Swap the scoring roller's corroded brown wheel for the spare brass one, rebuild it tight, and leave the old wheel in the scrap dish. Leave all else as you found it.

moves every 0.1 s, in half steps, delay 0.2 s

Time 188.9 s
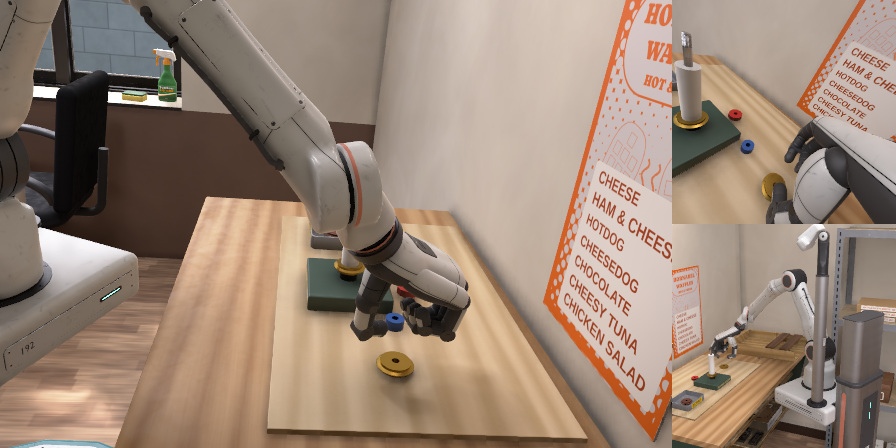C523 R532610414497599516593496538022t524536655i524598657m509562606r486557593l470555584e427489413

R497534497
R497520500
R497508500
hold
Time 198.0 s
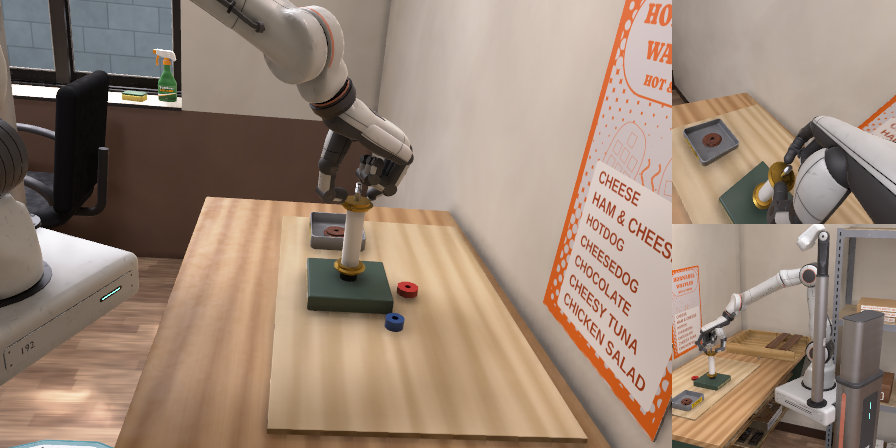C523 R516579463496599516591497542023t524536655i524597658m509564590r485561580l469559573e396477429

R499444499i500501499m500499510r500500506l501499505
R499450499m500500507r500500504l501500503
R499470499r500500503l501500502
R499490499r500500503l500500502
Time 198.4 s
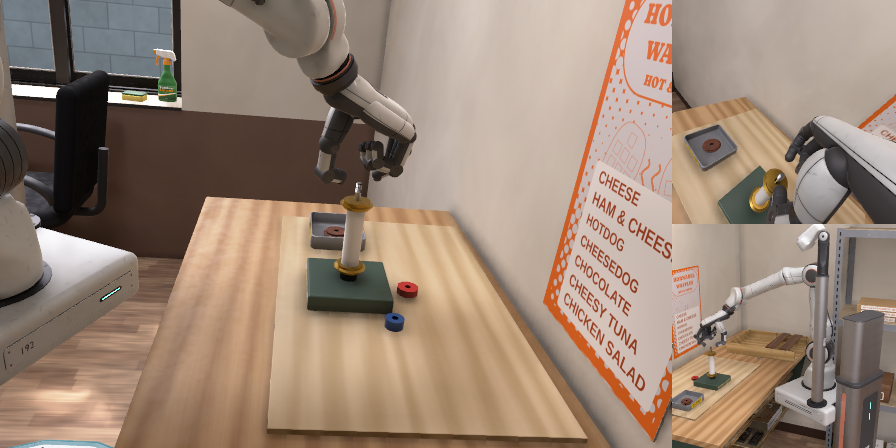C523 R516568463496599516591497542027t523533655i523600657m509562603r486558588l469557580e392476429

Rm500500501r500500503l500500502
Rr500500503l500500502
hold
Rt501497505i500505507m499500506
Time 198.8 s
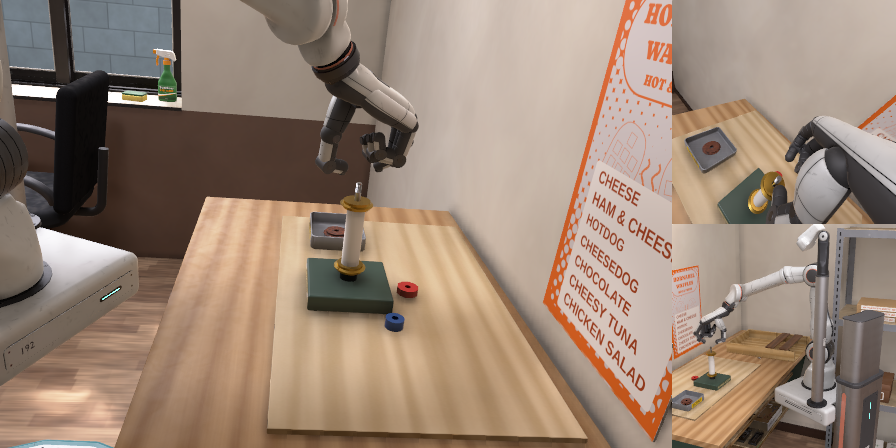C523 R516567463496599516591497542027t523533655i523600657m509562605r486558592l469556583e392476429

Rt501485517i501520519m498502529l501500501
Rt503470521i506536520m498531558r500499500
Rt501460513i509538510m500577561
Rt499470504i508520502m502573538r500499500l500499501
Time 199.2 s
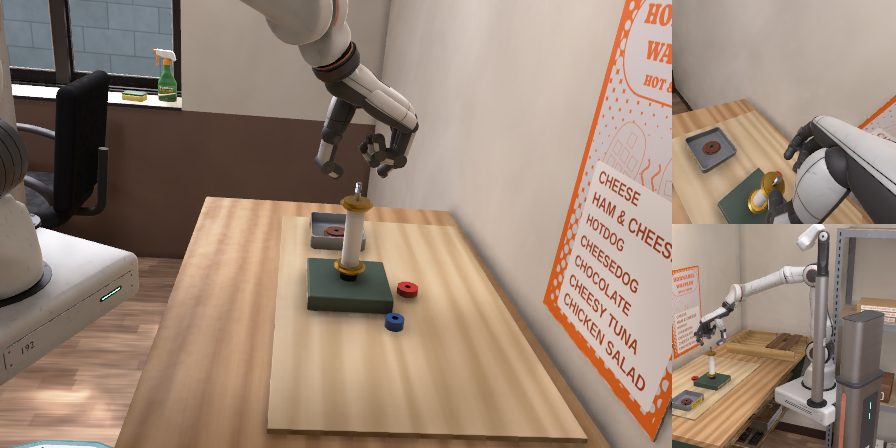C523 R516567463496599516591497542058t525516672i525625676m507567641r486558593l470556584e392476429

Rt496485499i505509499m502551510
Rt497494499m501521500
hold
Rl501500500
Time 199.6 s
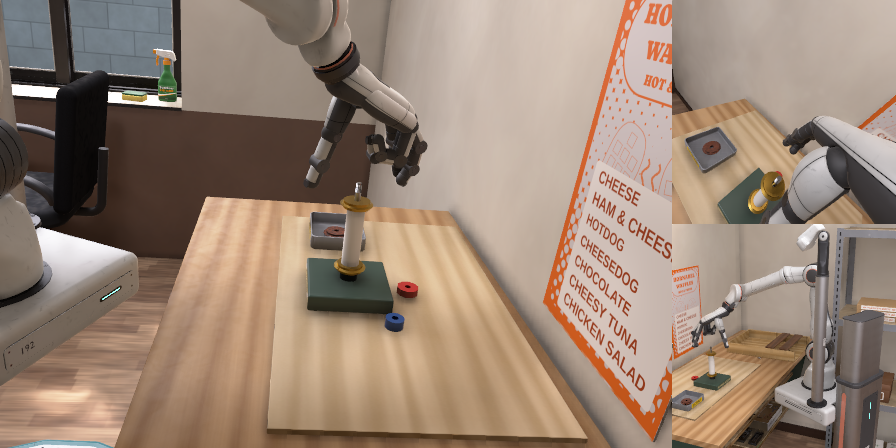C523 R516567463496599516591497542136t522486676i533647678m509646678r486557594l469555585e392476429

hold
hold
R504508490499500499500t500508502i500498501m500498500
R511518483t500514502i500492501m500492500
R513524480497500500500t500517501i500489500m500488500
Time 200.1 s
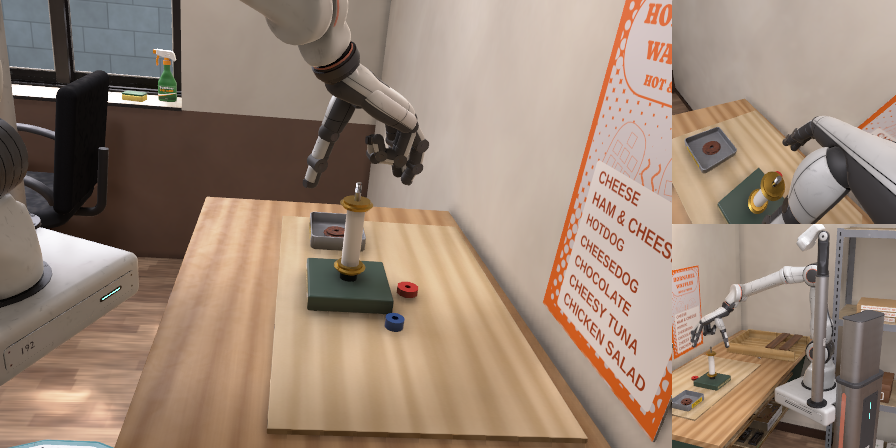C523 R516568463496599515591497542136t522486675i534647678m509649678r486557594l470555585e392477429

R513524480496502499500t499512500i500490499m500488500
R513524480496502499500t499510500i500491499m500488500
R513524480497502497500t500512500i500489500m500488500
R513524480497500497500t500514500i500487500m500488500
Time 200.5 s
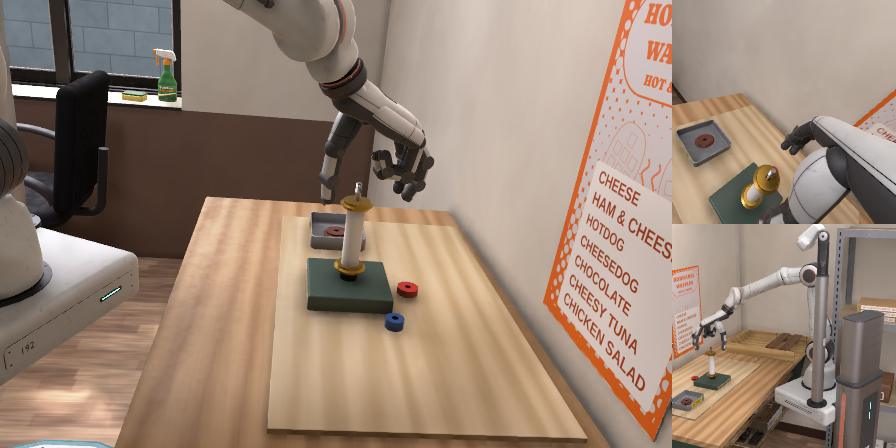C523 R520574458496599513591498542107t521505677i533632678m509633678r486557594l470555585e397477429

R513526480496500499500t500511500i500487500m500488500
R513524480496502499500t500509500i500488500m500488500
R513526480496502499500t500509500i500488500m500488500
R512524481t500508500i500488500m500488500
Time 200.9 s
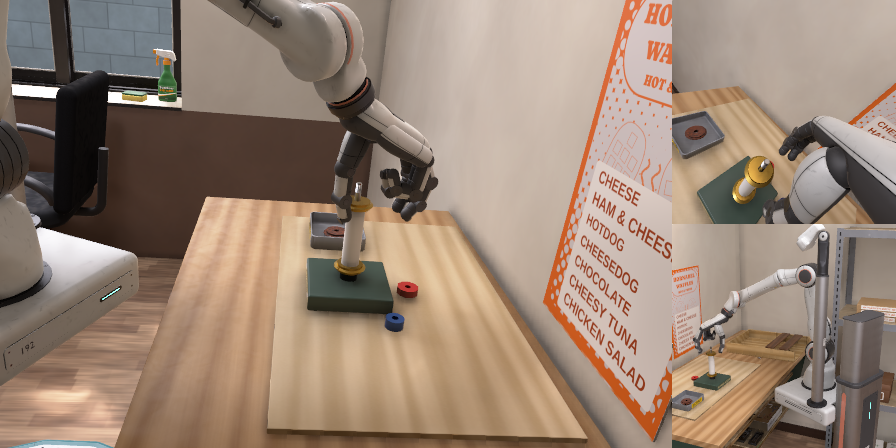C523 R523580454497599510591498541075t521520677i533615678m509617678r486557594l470555585e401478429

R512524481497502497500t500507500i500495500m500494500
R512524481494502497500t500502500i500496500m500495500
R510526480t500503500m500496500
R513526480497500497500t501506499i500495500m500495499r500500499l500500499
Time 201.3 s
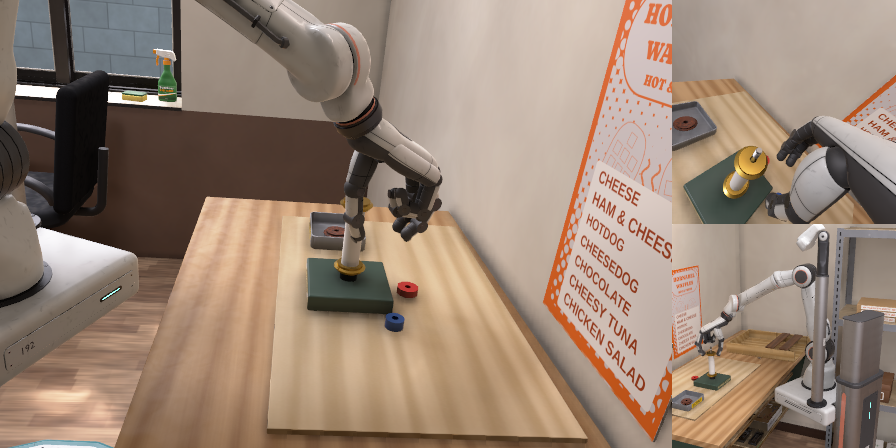C523 R527586450498600507592499540056t521528677i533605678m509606678r486557594l470555585e406479428

R512526481497502497500t500501500i500499500m500499500r500500501l500501500
R511526483496502499500r500500501l501500500
R512526481l500500501
R512526481496500499500
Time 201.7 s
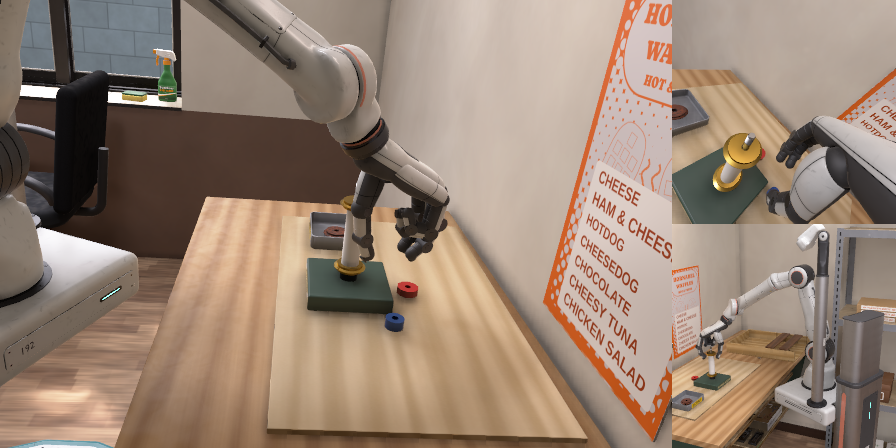C523 R530592446499600505592499540051t522530677i533602678m509603678r486557594l470556585e411480428

R511526483496502499500
R509526484497502497500
R509526484497502497500
R507528487496502499500
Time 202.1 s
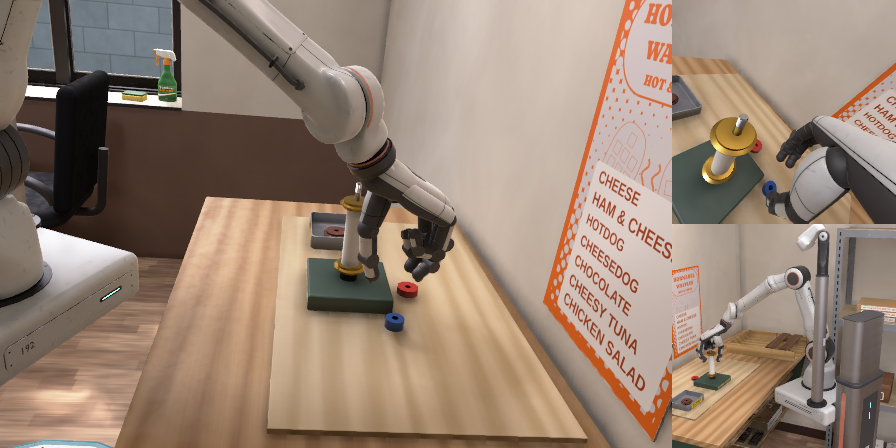C523 R533598442499600502592500539052t521529677i533603678m509603678r486557594l469555585e416482427

R505526491
R501512496499500499500
R498502496
hold
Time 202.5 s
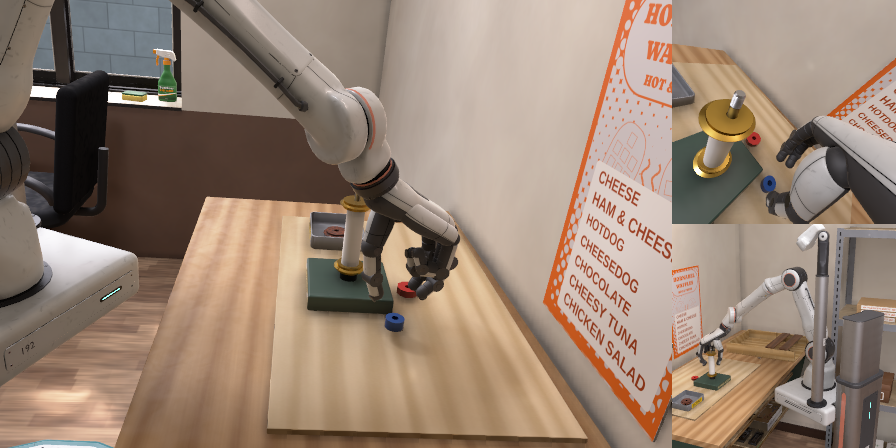C523 R534604440499600500592501538052t521529677i533603678m509603678r486557594l469555585e419484427

hold
hold
R499516499t500506500i500495500m500495500
R500532497
R500542497t500506500i500495500m500495500
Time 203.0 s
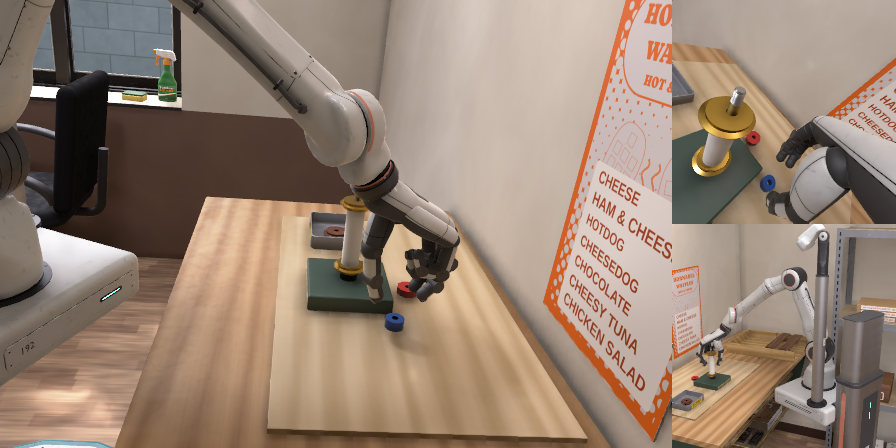C523 R534604439500600500592500538052t521530677i533603678m509603678r486557594l469555585e420484427

R499540499t500505500i500495500m500495500
R497530500t500504500i500495500m500495500
R497520500t500505500i500495500m500495500
R499508499t500505500i500495500m500495500
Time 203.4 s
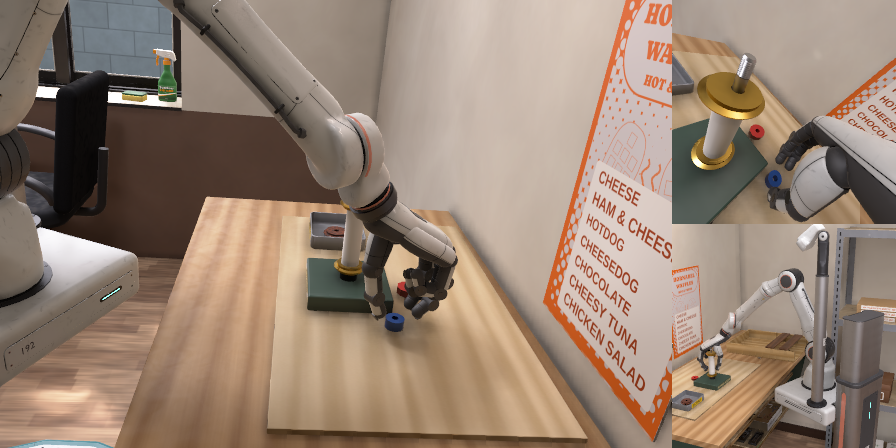C523 R535613439499600500592501538037t522538677i533595678m509596678r486557594l469555585e425486426

Rt500505500i500495500m500495500
Rt500505500i500495500m500495500
Rt500505500i500495500m500495500
Rt500500499i500500499m500495500
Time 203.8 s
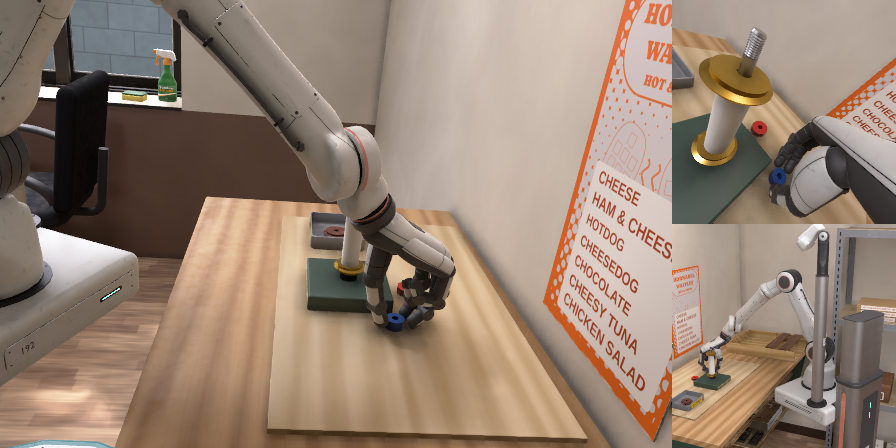C523 R535615439500600500592500538025t522543677i533589678m509589678r486557594l469555585e426487426

Rm500495500
Rt500503499i500498499m500500499
Rt500510499i500495500m500499499r500501498l501500498
Rt501514497i499493499m500497498r500500496l501501496
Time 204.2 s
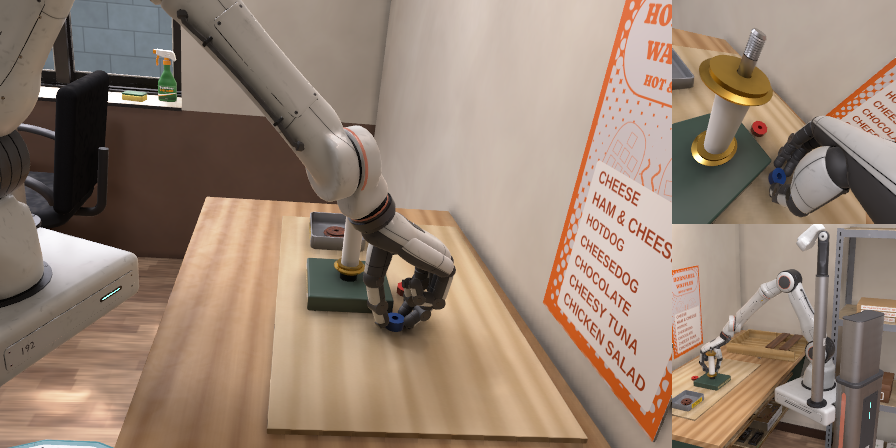C523 R535615439500600500592500538023t522542677i534589677m509584678r486557594l469555585e426487426

Rm500495498r500500496
Rr500500496l501501496
Ri499493498r500500496l501501496
R497496500t502512497m500495498r500500496
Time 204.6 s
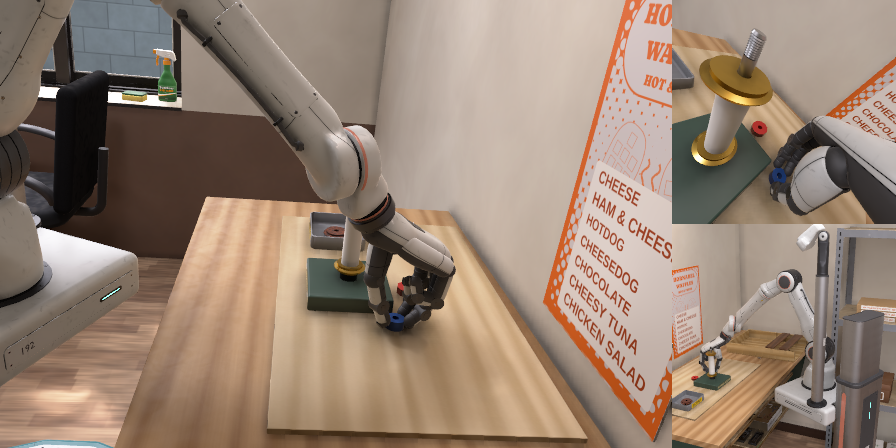C523 R535615439500600500592500538020t521545677i534588678m509585678r486557590l470556581e425487426

R497486500r500501496l500501497
R499472499i499492498r500501496l500501497
R497444500t502513497r499501496l500501497
R496420502500498500500r499501496l500501497
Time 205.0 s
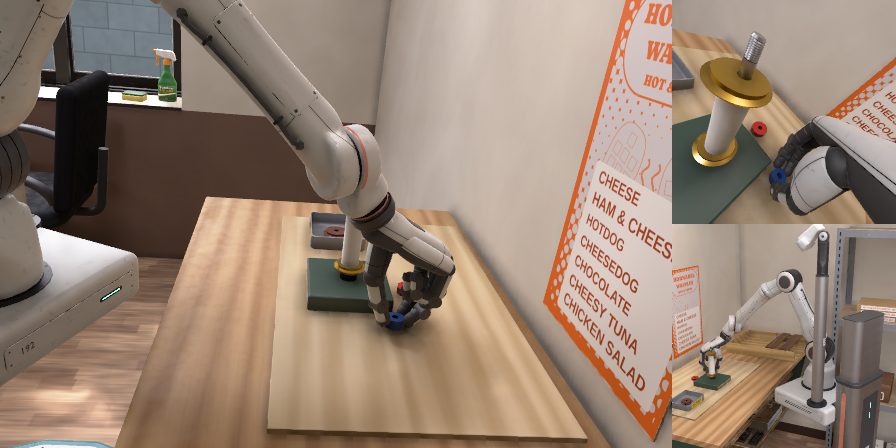C523 R535613439500600500592500538020t521545677i534588678m509585678r486558585l470558577e424486426

R492406506t502514496m499494497l500501497
R489404509500498500500t502516495i498491497r500502498
R485404516
R481404523499496501500m500494498r500502499
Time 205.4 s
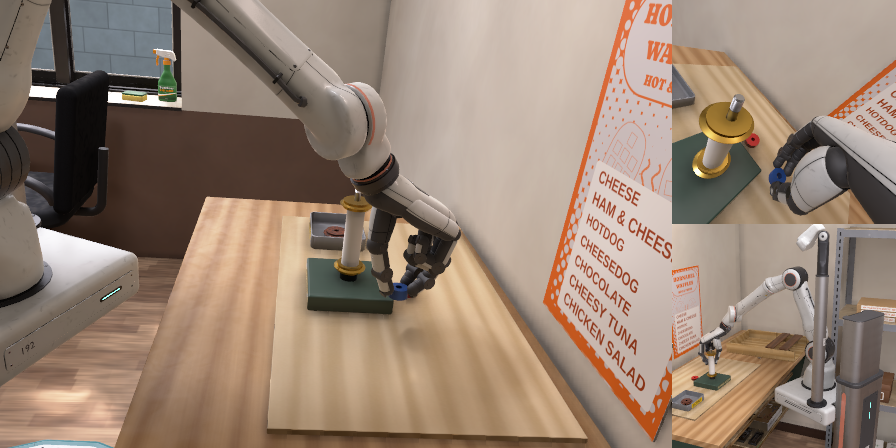C523 R534596440500600500592500539019t521546677i534587678m509585677r486558581l469559573e414481427

R476408529t502515496i498490497r499502499
R472412537
R466416542501498501500
R462424550501496501500
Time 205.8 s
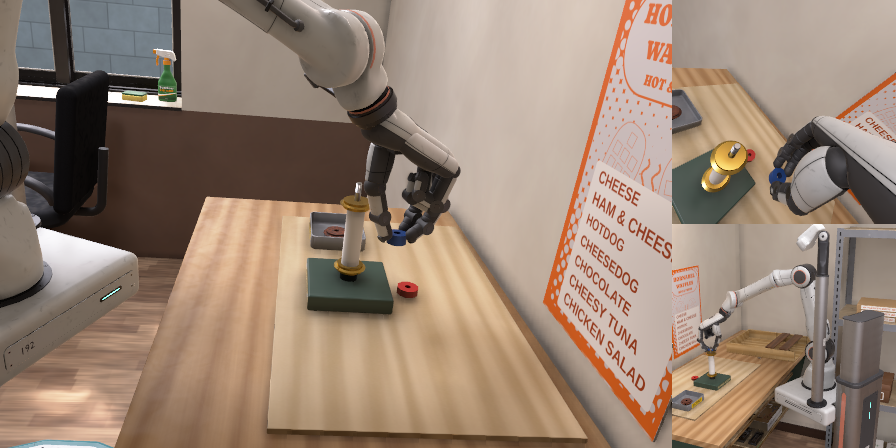C523 R530576446500600500591500541019t521546677i534587678m509585677r486561579l469559572e402478429

R460434553
R460446553
R469464539500498500500
R481480523
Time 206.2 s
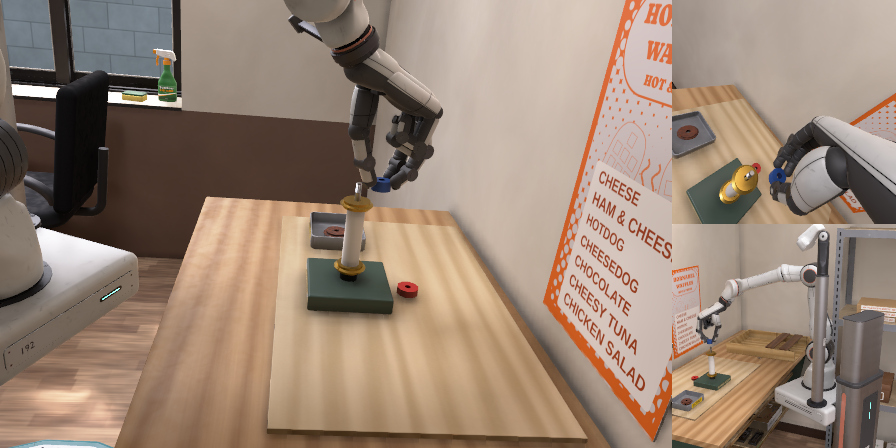C523 R522561457501600500591500542019t521546677i534587678m509584677r485561579l469559572e391476429

R489492512
R493496505
R496498502501498501500
hold
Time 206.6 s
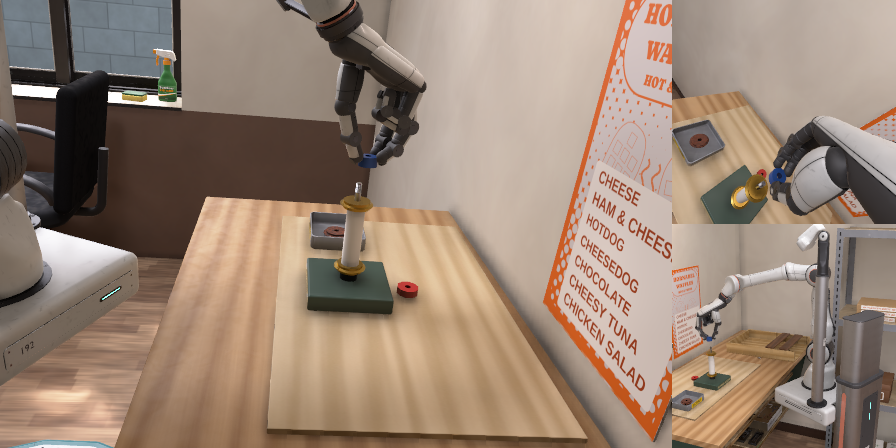C523 R518557462501600500590499543019t521546677i534587678m509584677r485561579l469559572e389476429

R500498497501500501500
hold
hold
hold
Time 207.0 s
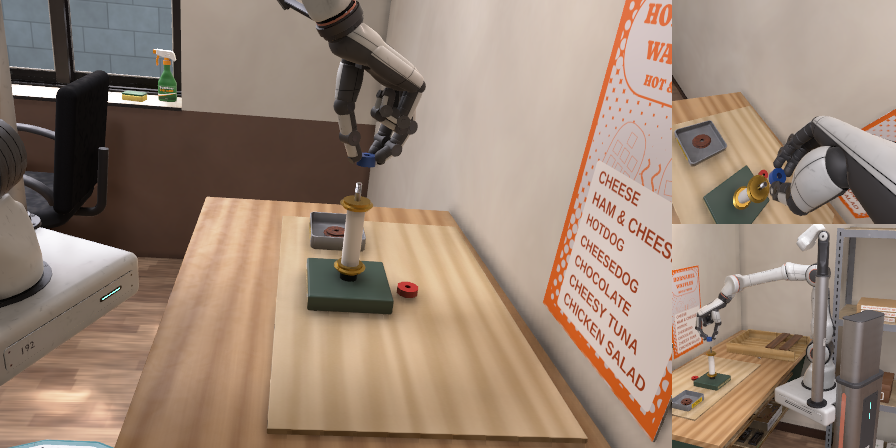C523 R518557463500600500590500543019t521546677i534587678m509584677r485561579l469559572e389476429

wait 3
R489516500
R483532504
R486530503
R494520500
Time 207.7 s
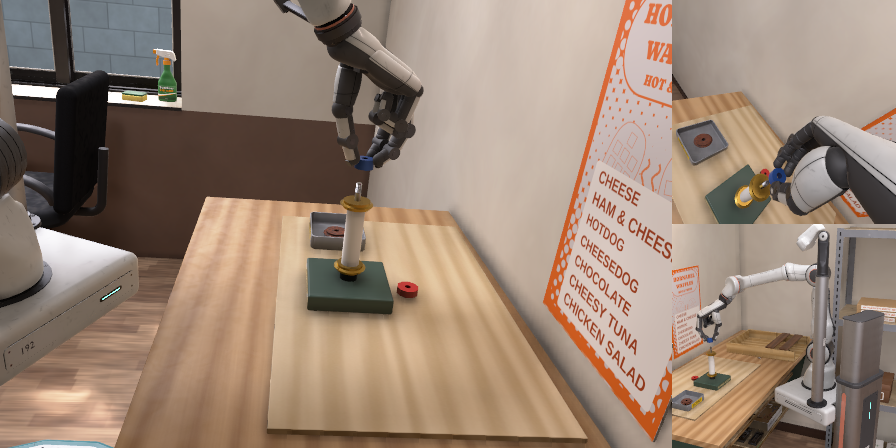C523 R516560463500600500590500543019t521546677i534587678m509584677r485561579l469559572e388476429

R497514497i498489496m500495498
R499510499
R499506499
R499506499
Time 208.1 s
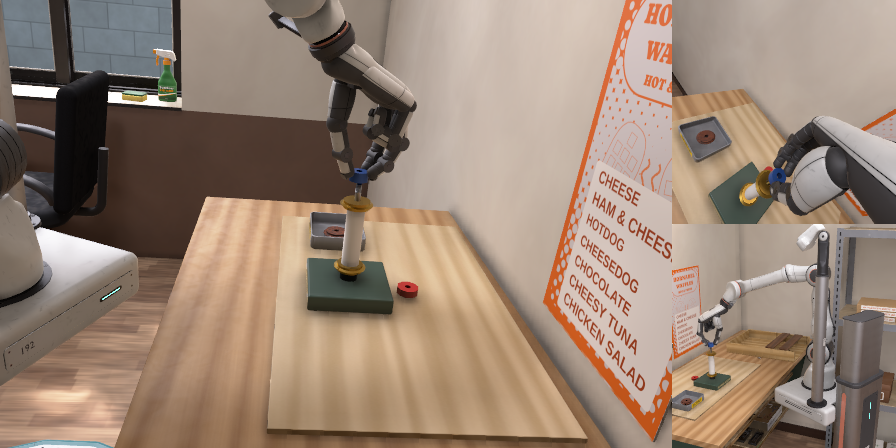C523 R516564463500600500590500543019t521545677i534587678m509584677r485561579l469559572e389476429

hold
hold
hold
R496502499
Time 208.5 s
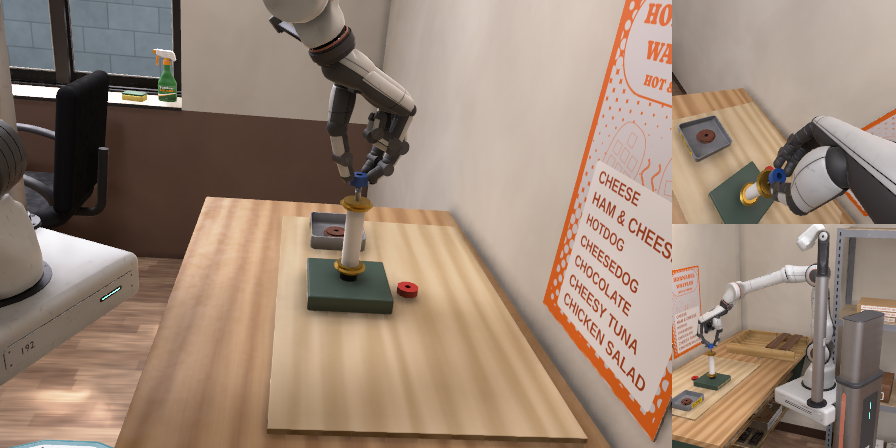C523 R516565463500600500590500543019t521545677i534587678m509584677r485561579l469559572e389476429

R496510499
R499522499
R499532499
R496526499
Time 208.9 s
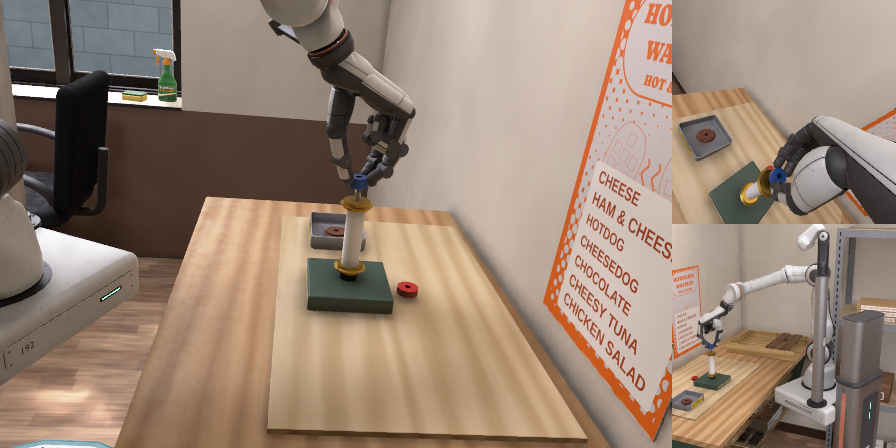C523 R516568463500600500590500543019t521545677i534587678m509584677r485561579l469559572e390476429

R496514499
hold
R496502499
hold
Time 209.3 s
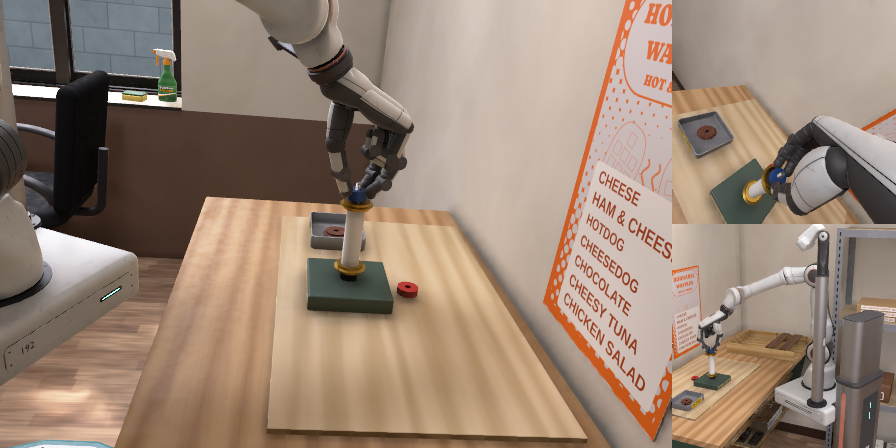C523 R516572463500600500590500543019t521546677i534587678m509585677r485561579l469559572e391476430

Rt504515496m500496499
Rt503511497i498492498m500497499
R496498499t501504499i499497499m500499499
R497496500t500499500i500501500m500500499
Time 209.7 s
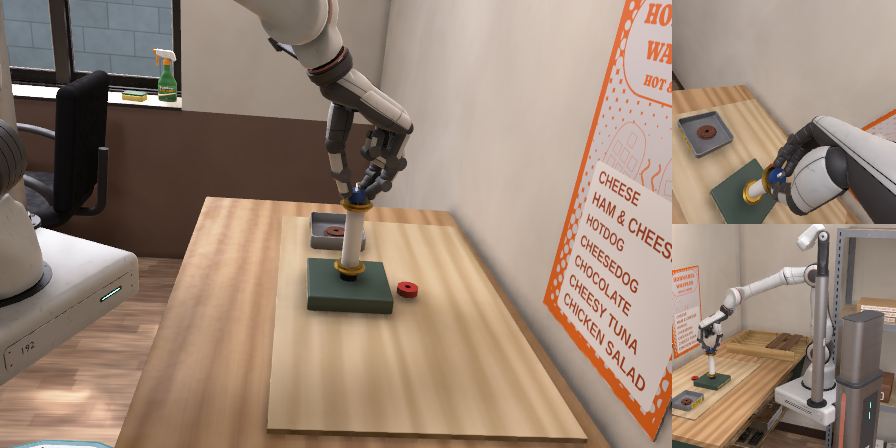C523 R516572463500600500590500543019t521546677i534587678m509585678r485561579l469559572e391476430

Rt500498500m500501500
Rt500498500i500501500m500502500
Rt500498500i500502500m500502500
R497492497t500495500i500506500m500507500r500499502l500499502
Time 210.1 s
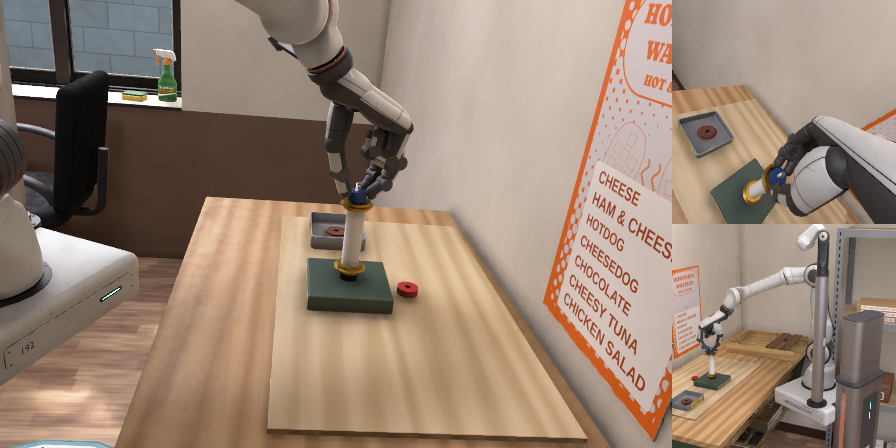C523 R516572463500600500590500543023t521543677i534589678m509587678r485561579l469559572e391476430

R497466497t500490500i500511500m500514500
R501440499499498499500t501486500i500515500m500517500r500497508l501497507
R516438501500488500500t501489500r500498506l501499504
R534454501500476500500i500505500l501498507
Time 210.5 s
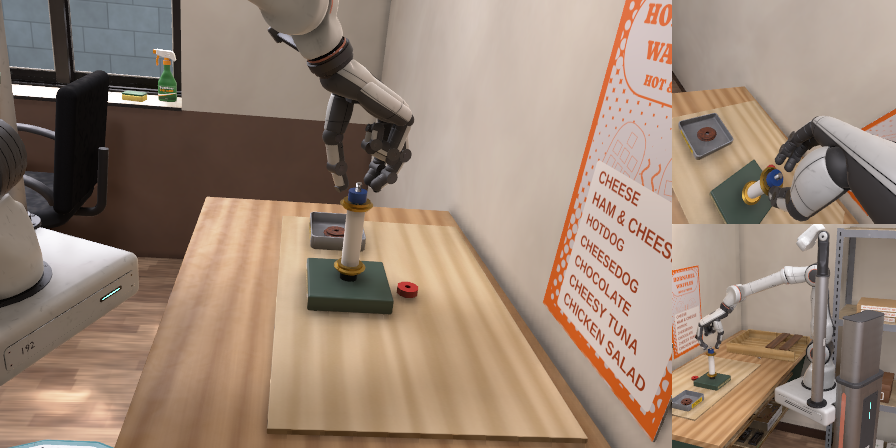C523 R516565463500600500590500544047t521533677i534601678m509601678r486559583l469558576e389476429

R554476501500470500500r500500503l501499506
R564496502501468501500r500500503
R564520504501466501500r500500503
R557538503503466500500r500500503
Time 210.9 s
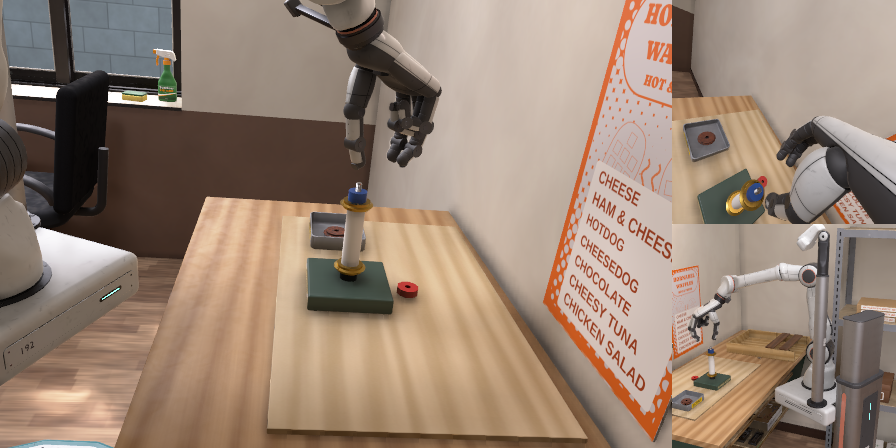C523 R526559464500600499579500562058t521527677i534606678m509606678r486558589l470556583e402478430

R545552501501466499500r500500503
R535558500501466499500
R527564500501466499500r500499502l500500501
R521568501503468497500
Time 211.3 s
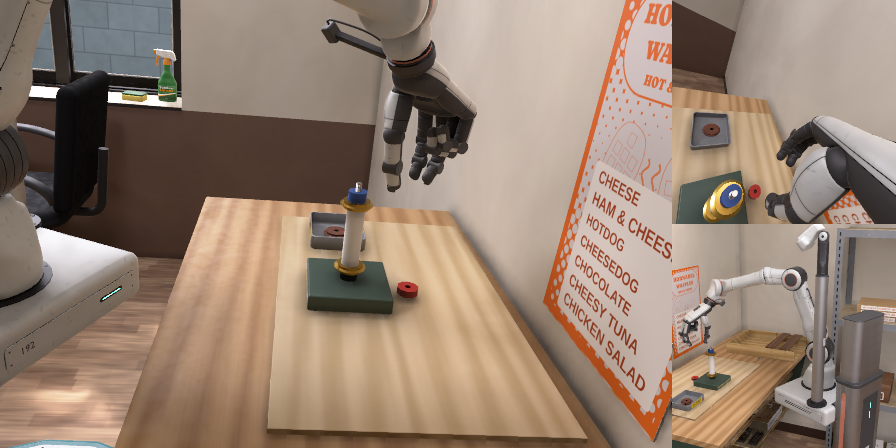C523 R537569465499600499559501580058t521527677i534606678m509606678r486558593l470556584e421485431

R514570499503468500500
R510568498503468500500l501500500
R507568498501466499500
R504568498501466499500
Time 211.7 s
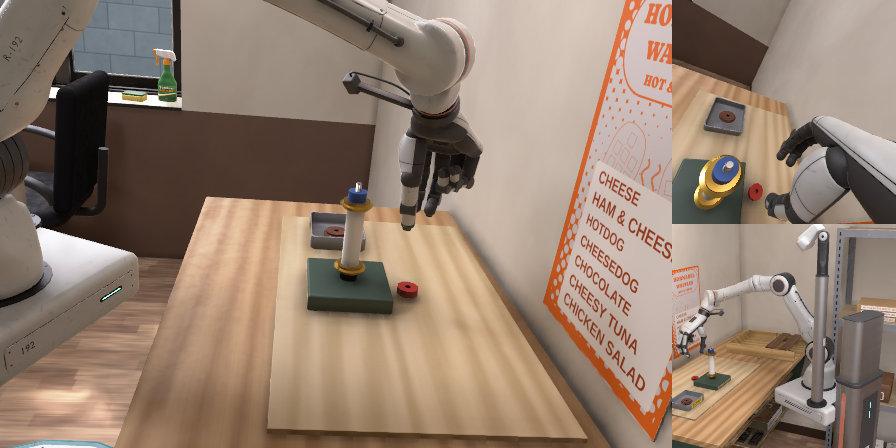C523 R542585465500600500537500593058t521527677i534606678m509606678r486557594l469556585e435493430

R501564499500470500500
R500558500500474500500
R499540501500480500500
R499524499500488500500
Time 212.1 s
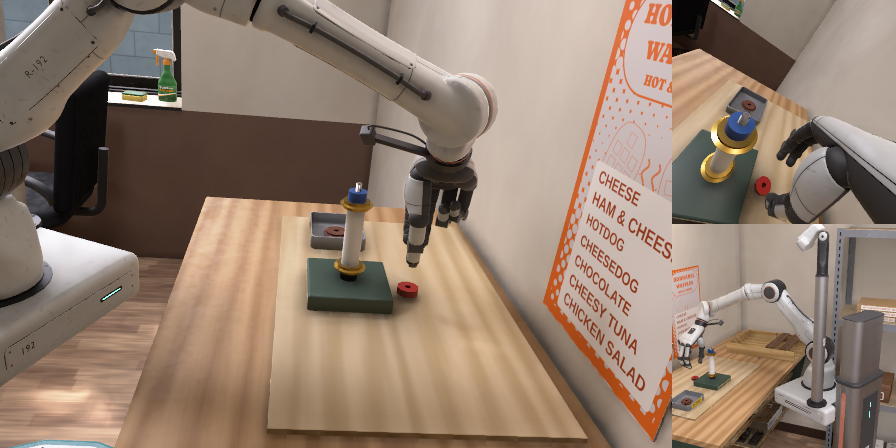C523 R543600465500600500513500599058t521527677i534606678m509606678r486557594l470556585e446502430

hold
hold
hold
hold
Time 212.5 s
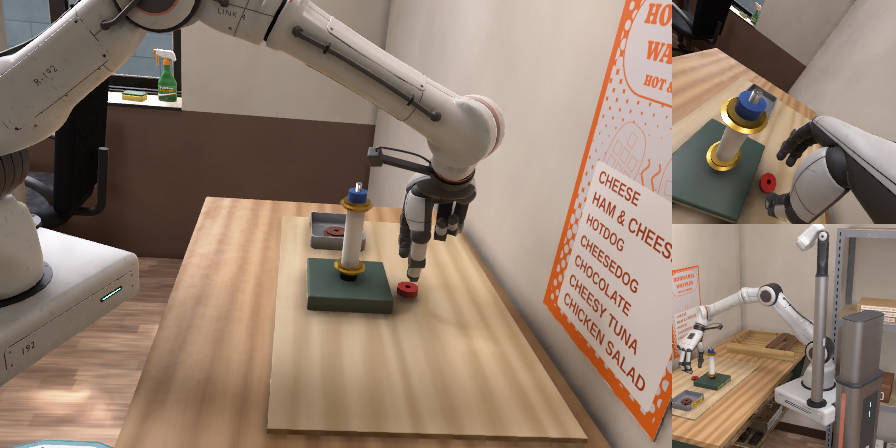C523 R543603465500600500508500600058t521527677i534606678m509606678r486557594l470556585e448504430

hold
R497516500501492499500t500506500i500495500m500496500
R497536500501482499500
R497546500500478500500t500505500i500495500m500496500
R497542500500480500500t500504500i500495500m500496500
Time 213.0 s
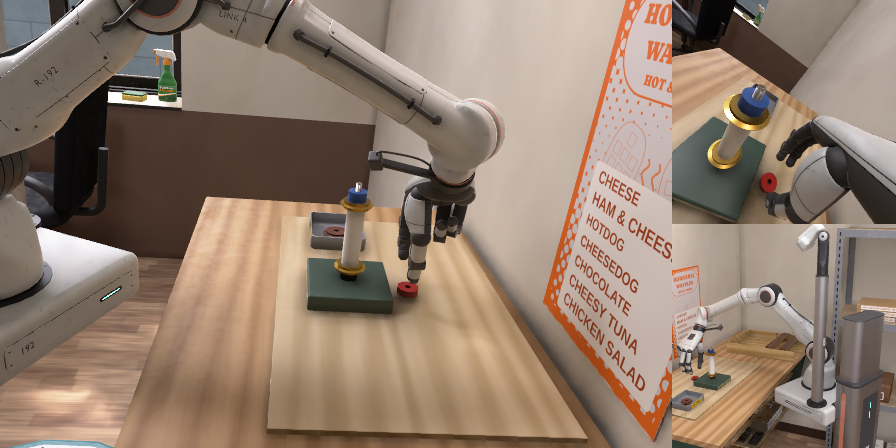C523 R543607465500600500502500600050t522531677i534602678m509603678r486557594l470556585e451507430

R496532499500488500500t500504500i500495500m500496500
R499520499t500504500i500495500m500496500
R499508499t500505500i500495500m500496501
Rt500505500i500495500m500496501
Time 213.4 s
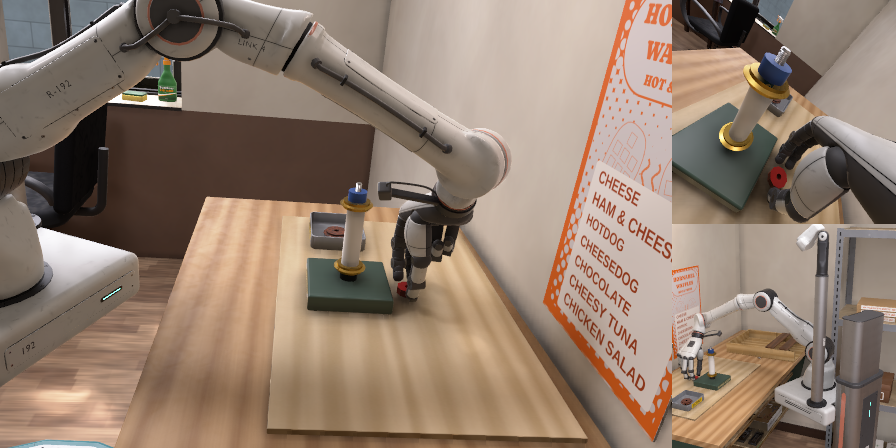C523 R543615465500600500492500600040t522536677i534596678m509599678r486557594l470556585e455512431

Rt500505500i500494500m500495500
Rt499505500i500499500m500494500
Rt500500499m500494500
Rm500494499
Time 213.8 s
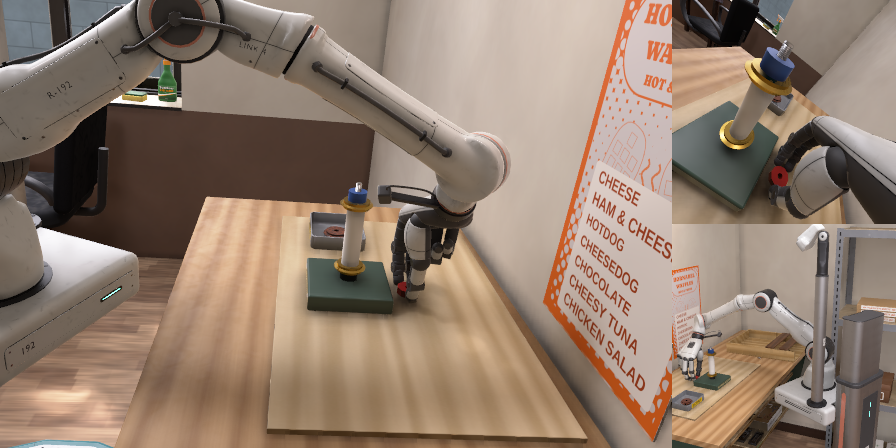C523 R543615465500600500492500600031t521540677i534592679m509592678r486557594l470556585e455512431

Rt501506499i499496499m500499499r500500499
Rt500514497i499493498m500498498r500501497l500500497
Rt500515497m500497498r500500496l501500496
Rm500495498r500500496
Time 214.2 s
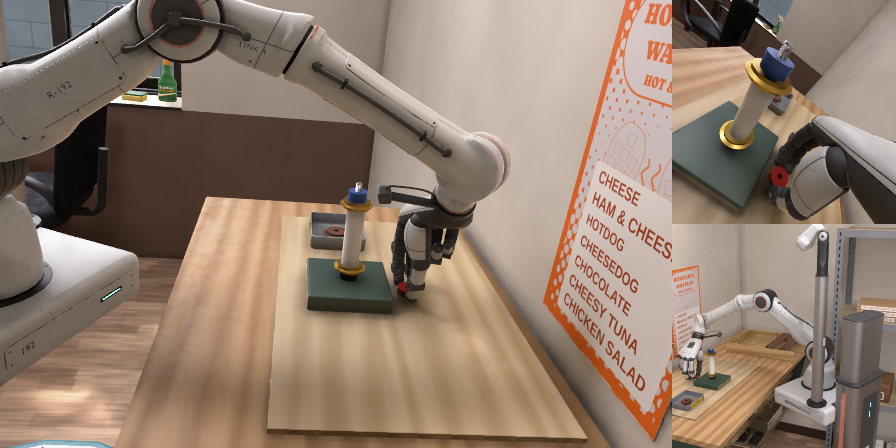C523 R543615465500600500492500600029t521541677i534592678m509591678r486557593l470556584e455512431

Rt502512497i499493498r500500496l501501496
Rr500500496
R497496500r500501496l501501497
R497486500r500501496l500501497
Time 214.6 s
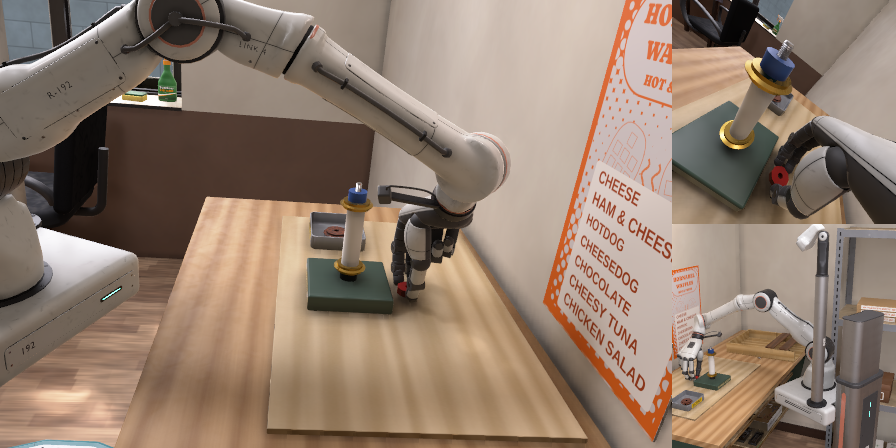C523 R543615465500600500492500600028t521542676i534591678m509591678r486557587l470557579e455512431

R497470500500502500500t502513497i499492498r500501496l500501497
R497444497500508500500m500494498r500501496l500501497
R494420497500516500500r500501497l500501497
R491406498500520500500
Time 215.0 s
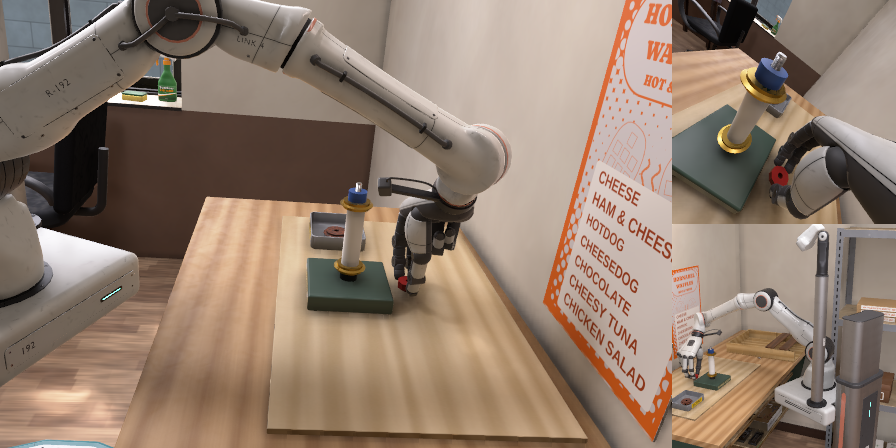C523 R543609465500600500495500600028t521542676i534591678m509591678r486558583l470558575e453509430

R490400499500520500500t502515497i498491498r499502498l500501498
R484402499500520500500t502516496m499493498
R480404498500522500500r499502499
R473404497500522500500
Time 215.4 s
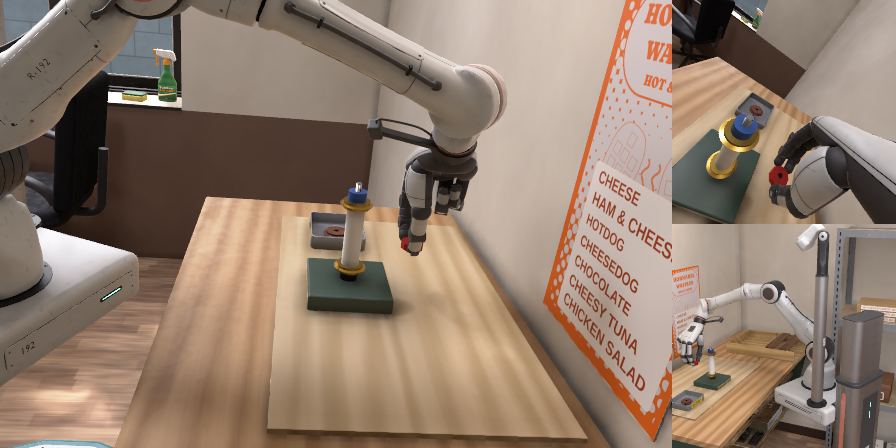C523 R541588465501600500510500599028t521542677i534591678m509590678r486560580l469559572e442498430

R464406497500520503500
R453412498499520501500
R445420495500520500500
R433434496500520500500
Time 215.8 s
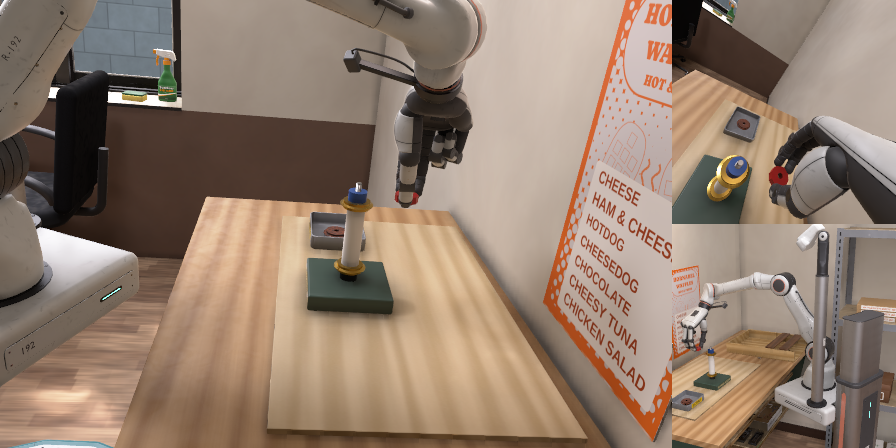C523 R533568465500600500527500596028t521542677i534592678m508590678r486560580l469559572e427488430

R430454496499518501500
R445474498499512501500
R466488499501506501500
R483498498500504503500
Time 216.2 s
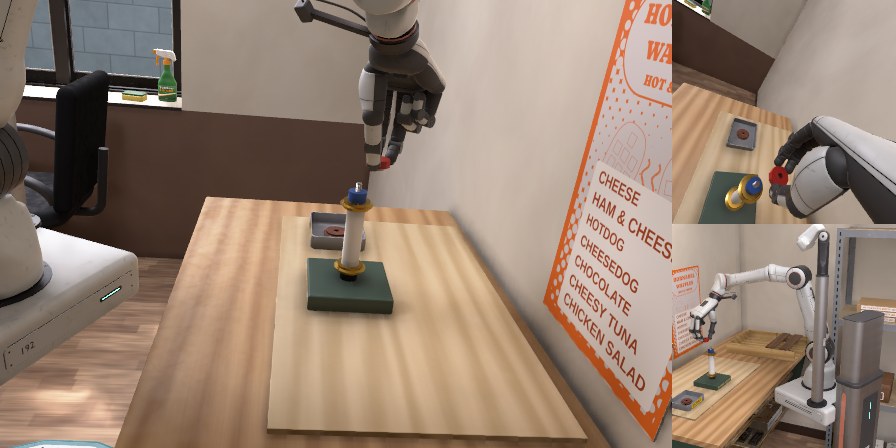C523 R520558464501600500540500592028t521542677i534592678m508590678r486560580l469559572e409480429

R490498496
hold
hold
hold
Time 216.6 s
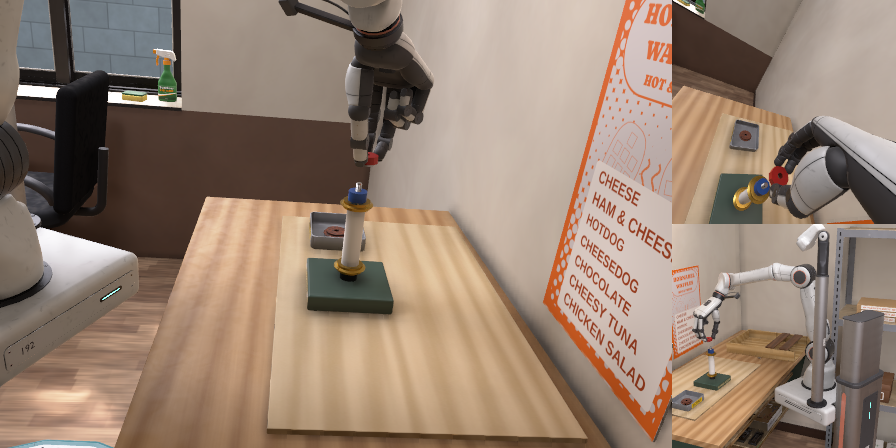C523 R518557464500600500542500591028t521542677i534592678m508590678r486560580l469559572e406479429

hold
hold
hold
R491516495
R484530491
